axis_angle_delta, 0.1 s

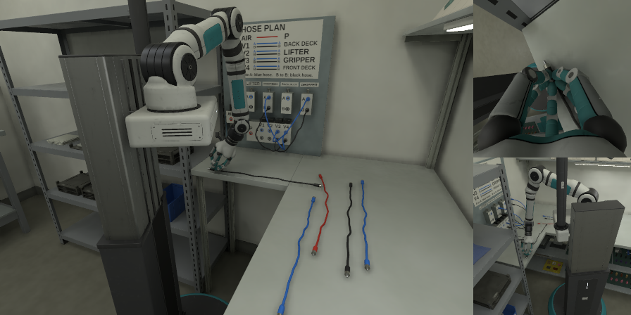R 128 442 26, -51 14 -85, 81 -24 -53, 10, tips 0 -13 147, 12 -4 147, 8 11 147, -7 10 146, -12 -4 147. Base. Camera 224 -713 530, 1 93 -37, 100 -2 -2

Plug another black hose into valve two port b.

position: 0.1 0.0 0.3; gripper: 0.9; thumb: 0.0 0.1 -0.1; index: 0.0 0.0 0.0; middle: 0.0 0.0 0.0; ring: 0.0 0.0 0.0; little: 0.0 0.0 0.0
base: 0.0 0.0 0.0
